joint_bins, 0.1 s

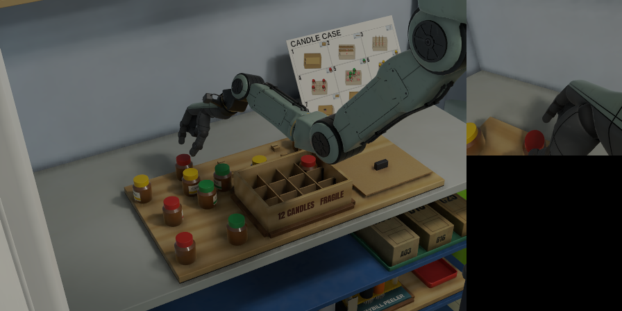R joints 9 34 61 25 -54 7, 823 8 950, 12 48 -87, 97 -23 1, 32, tips 19 20 148, 20 91 150, 8 52 89, -13 48 80. Torso joints 754. Base. Camera -394 895 1860, 64 -55 -54, -68 -74 -5

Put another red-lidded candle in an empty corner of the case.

128 129 125 128 129 129 72 128 128 128 128 128 128 128 128 128 128 128 128 128 128 128 128
